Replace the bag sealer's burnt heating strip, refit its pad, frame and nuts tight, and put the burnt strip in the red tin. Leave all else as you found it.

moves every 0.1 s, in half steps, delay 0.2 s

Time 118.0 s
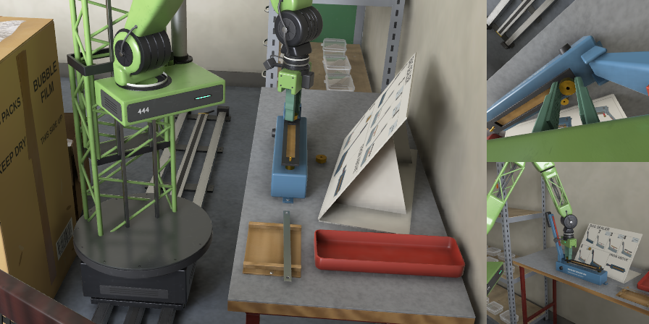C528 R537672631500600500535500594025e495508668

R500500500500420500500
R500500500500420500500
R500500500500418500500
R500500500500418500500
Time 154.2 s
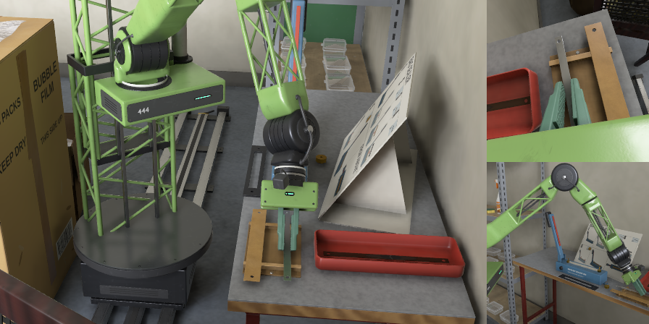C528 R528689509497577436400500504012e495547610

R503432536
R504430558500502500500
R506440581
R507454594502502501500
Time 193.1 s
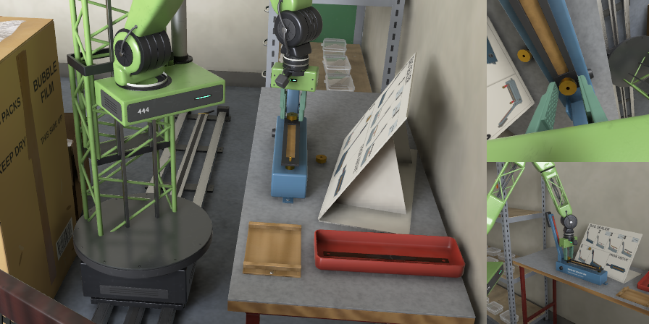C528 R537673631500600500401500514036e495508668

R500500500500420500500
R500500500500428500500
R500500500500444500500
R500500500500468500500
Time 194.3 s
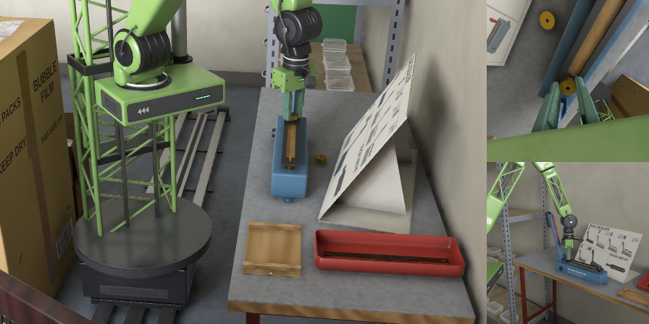C528 R537673631500600500421500439025e495508668

R500500500500508500500
R500500500500538500500
R500500500500566500500
R500500500500578500500
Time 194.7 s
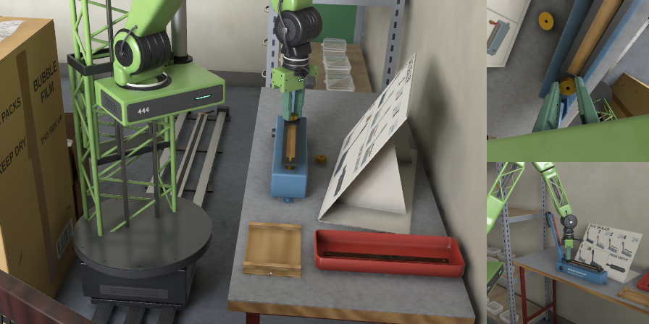C528 R537673631500600500417500444025e495508668

R500500500500582500500
R500500500500582500500
R500500500500580500500
R500500500500580500500
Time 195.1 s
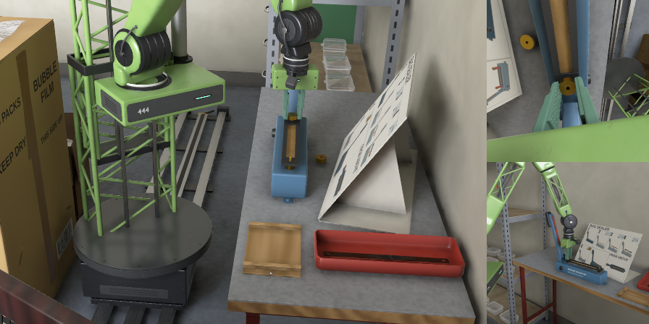C528 R537673631500600500400500500025e495508668

R500500500500582500500
R500500500500582500500
R500500500500582500500
R500500500500582500500
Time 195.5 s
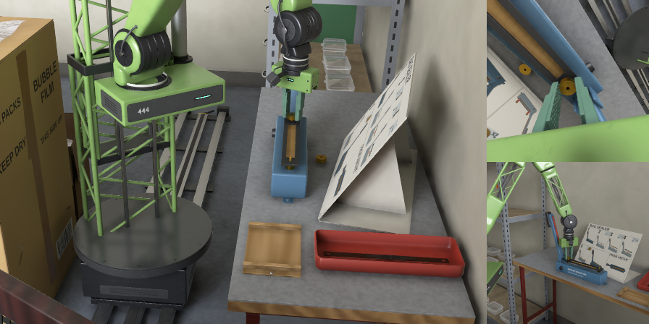C528 R537673631500600500418500558025e495508668

R500500500500580500500
R500500500500580500500
R500500500500582500500
R500500500499582502500
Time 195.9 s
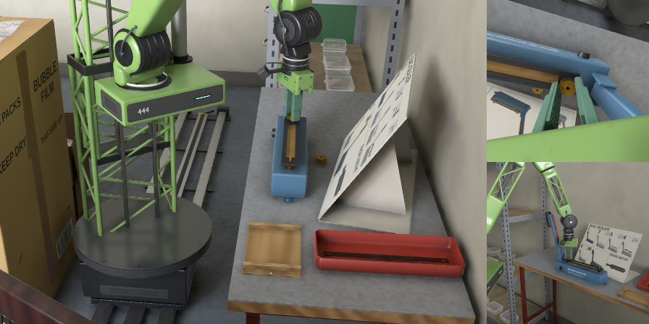C528 R537673631500600500474500597025e495508668

R500500500499580502500
R500500500500580500500
R500500500500582500500
R500500500500578500500
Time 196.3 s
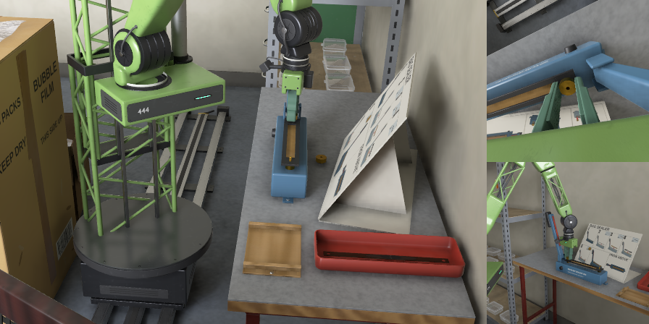C528 R537673631500600500527500596025e495508668

R500500500500570500500
R500500500500556500511
R500500500500530500500
hold
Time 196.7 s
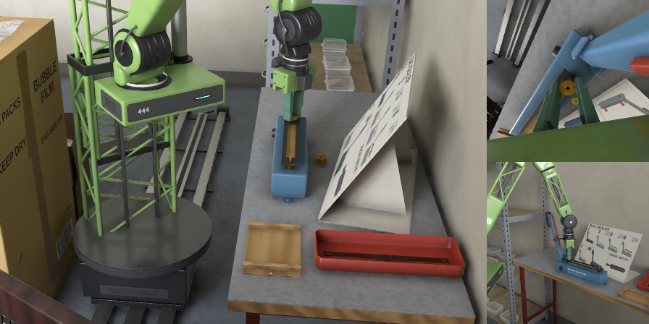C528 R537673631500600500574500567025e495508668

hold
R500500500500488500500
R500500500500458500500
R500500500500432500500
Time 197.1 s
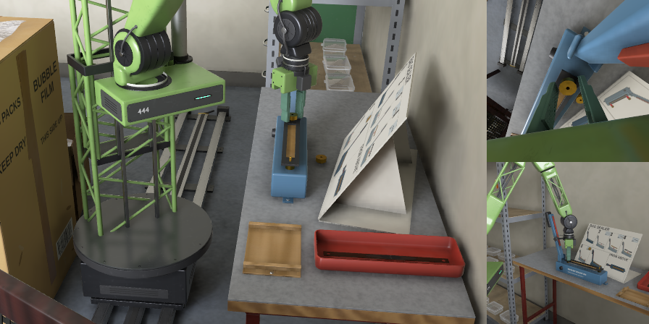C528 R537673631500600500577500564036e495508668

R500500500500420500500
R500500500500418500500
R500500500500420500500
R500500500500420500500
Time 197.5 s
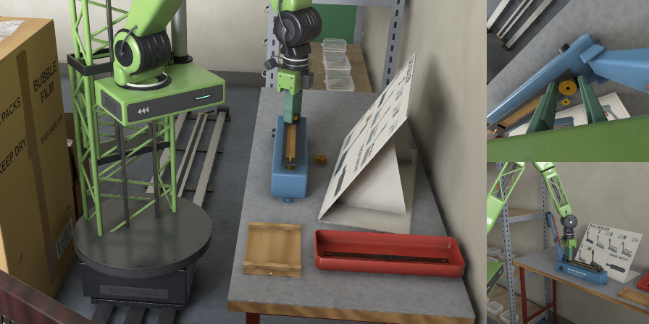C528 R537673631500600500531500595036e495508668

R500500500500418500500
R500500500500418500500
R500500500500418500500
R500500500500420500500
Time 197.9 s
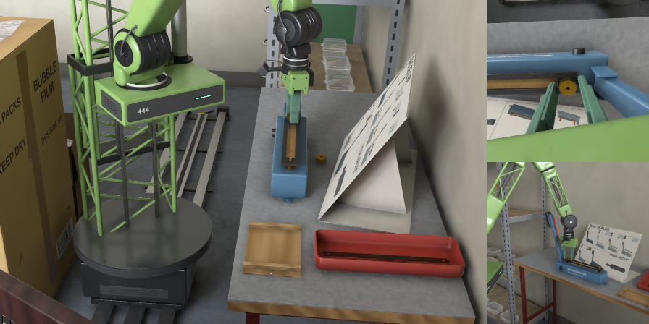C528 R537673631500600500478500598036e495508668

R500500500500420500500
R500500500500418500500
R500500500500418500500
R500500500500420500500
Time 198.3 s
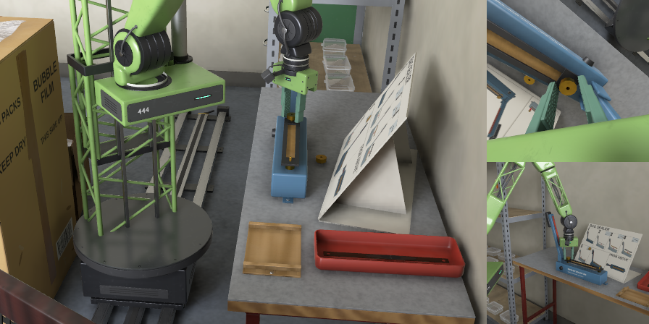C528 R537673631500600500421500561036e495508668

R500500500500420500500
R500500500500420500500
R500500500500418500500
R500500500500418500500
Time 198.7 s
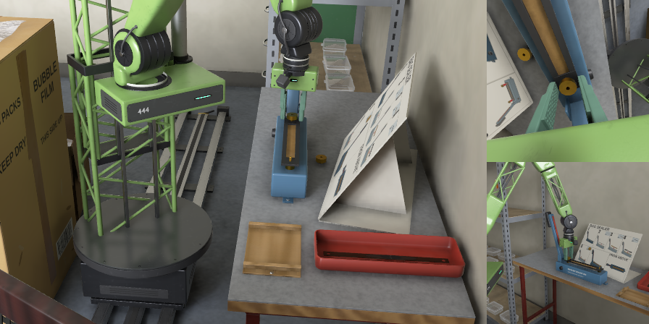C528 R537673631500600500401500512036e495508668

R500500500500422500500
R500500500500432500500
R500500500500448500500
R500500500500474500500
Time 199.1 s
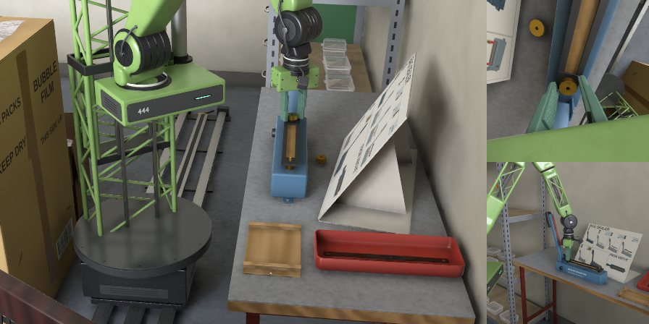C528 R537673631500600500411500454036e495508668

hold
hold
R500500500500500500479
hold
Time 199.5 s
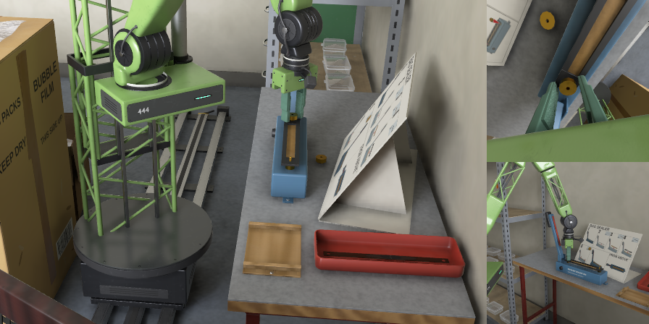C528 R537673631500600500421500439036e495508668

hold
hold
hold
hold
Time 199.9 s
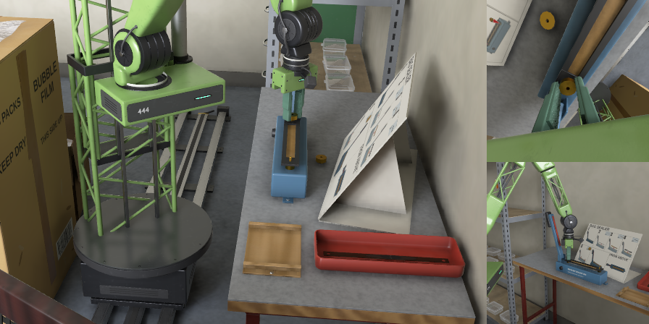C528 R537673631500600500421500439025e495508668

hold
hold
R500500500500534500500
R500500500500568500500
R500500500500580500500
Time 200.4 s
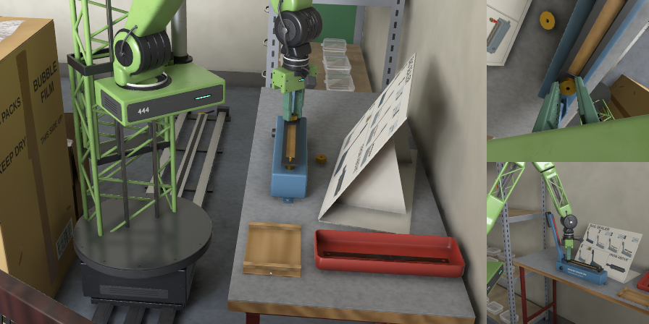C528 R537673631500600500421500439025e495508668

R500500500500582500500
R500500500500582500500
R500500500500582500500
R500500500500582500500
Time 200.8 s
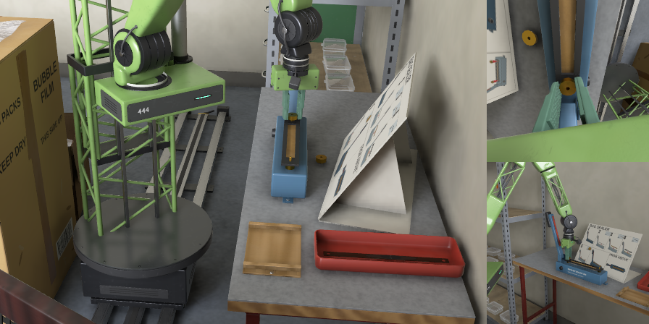C528 R537673631500600500400500490025e495508668

R500500500500580500500
R500500500500580500500
R500500500500582500500
R500500500500582500500
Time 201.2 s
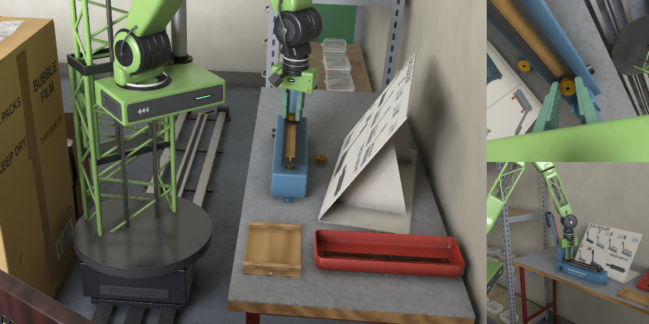C528 R537673631500600500413500550025e495508668

R500500500500582500500
R500500500500582500500
R500500500500580500500
R500500500500580500500
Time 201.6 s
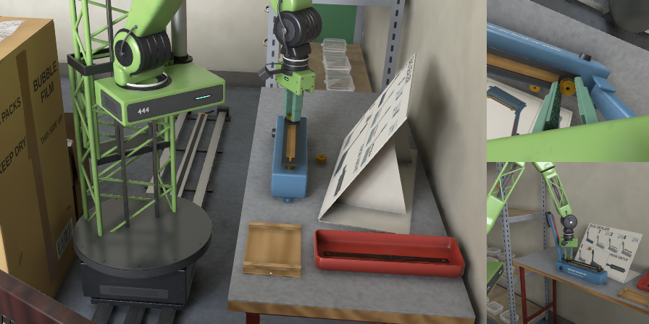C528 R537673631500600500459500591025e495508667

R500500500500580500500
R500500500500582500500
R500500500499582502500
R500500500499578502500
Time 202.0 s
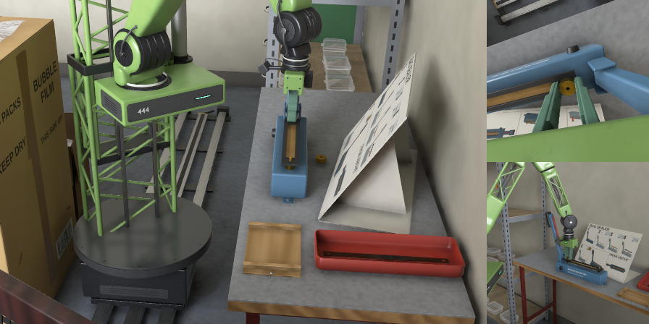C528 R537673631500600500518500598025e495508667

R500500500500570500500
R500500500500558500511
R500500500500532500500
R500500500500510500500
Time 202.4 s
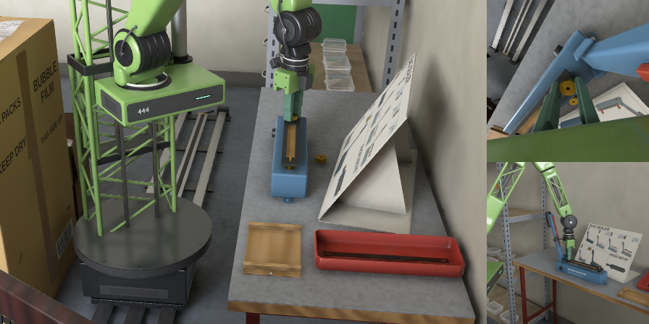C528 R537673631500600500570500572025e495508668

hold
R500500500500492500500
R500500500500462500500
R500500500500432500500
